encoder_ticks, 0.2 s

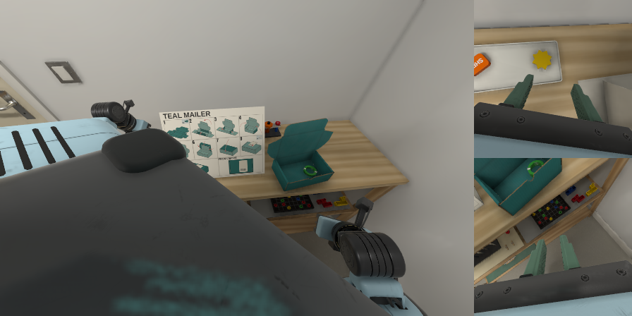R joints 28 8 -38 123 3 -93 20, 429 -45 114, 56 23 -79, 39 -92 1, 24. L joints -5 43 55 94 51 -84 -8, 282 730 126, 45 19 -87, 46 -89 5, 65. Torso joints 489. Base. Head 40 49. Camera 111 51 610, 50 43 -75, 65 -76 0
2370,2140,1614,3448,2086,990,2272,24,1987,2535,2679,3114,2627,1096,1957,65,489,0,0,2048,2508,2600

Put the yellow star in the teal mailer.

2369,2141,1614,3448,2086,991,2272,24,2105,2645,2532,2922,2597,1104,2010,65,489,0,0,2048,2508,2600
